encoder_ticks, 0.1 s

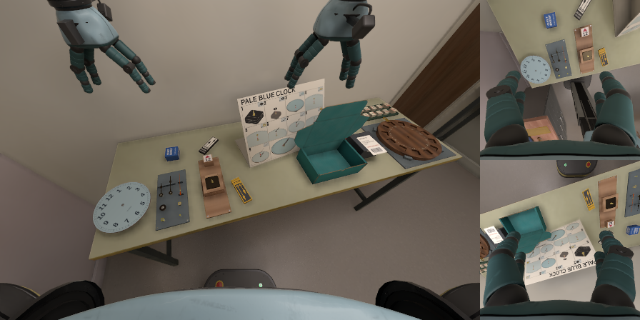R joints 138 27 -122 71 131 -98 -55, 512 -182 1279, 0 0 -100, 0 100 0, 112, tips 19 -66 131, 19 66 131, -19 66 131, -19 -66 131. L joints 139 40 -125 74 124 -101 116, 510 285 1268, 0 0 -100, 0 -100 0, 112, tips 19 66 131, 19 -66 131, -19 -66 131, -19 66 131. Torso joints 770. Base. Head 0 52. Camera 131 1 1462, 61 0 -79, 0 -100 0
3620,2351,659,2859,3541,928,1427,112,19,-66,131,19,66,131,-19,66,131,-19,-66,131,3635,2499,626,2890,3464,903,3368,112,19,66,131,19,-66,131,-19,-66,131,-19,66,131,770,0,0,2048,2048,2640

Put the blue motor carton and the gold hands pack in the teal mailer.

3623,2353,659,2863,3541,928,1428,112,19,-66,131,19,66,131,-19,66,131,-19,-66,131,3637,2501,626,2894,3464,903,3370,112,19,66,131,19,-66,131,-19,-66,131,-19,66,131,770,42,10,2050,2048,2638
